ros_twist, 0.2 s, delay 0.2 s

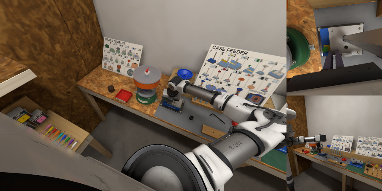R 737 22 60, 20 1 -98, 7 -100 0, 9. Base. Camera 242 28 672, 60 24 -77, 37 -93 0

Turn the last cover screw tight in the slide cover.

twist: {linear: {x: 0.000, y: -0.003, z: 0.000}, angular: {x: 0.00, y: 0.00, z: -1.74}}
gripper: {position: 0.006}
cmd_vel: {linear: {x: 0.000, y: 0.000}, angular: {z: 0.00}}
